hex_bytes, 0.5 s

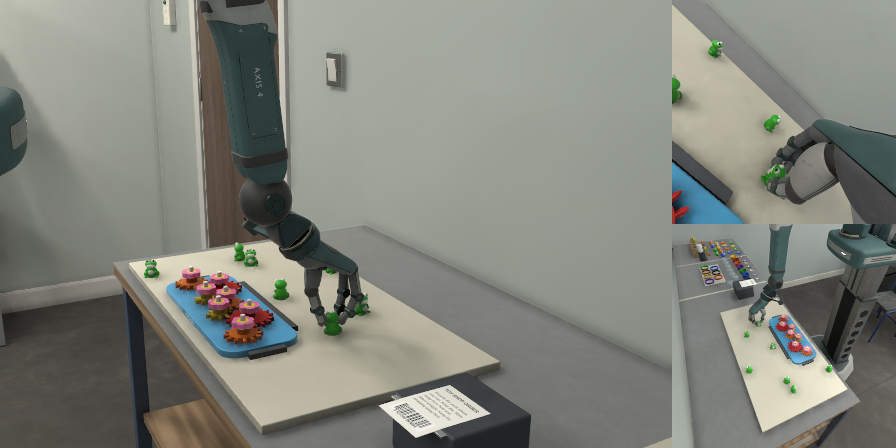R -8 457 1094, 0 100 0, 89 0 46, 14, tips 15 31 124, 24 59 126, 6 61 125. Base. Camera 503, 0 27 96, 100 0 0

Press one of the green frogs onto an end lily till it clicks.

8057C870F800800800FF28008008008047F37F7800800800800800800
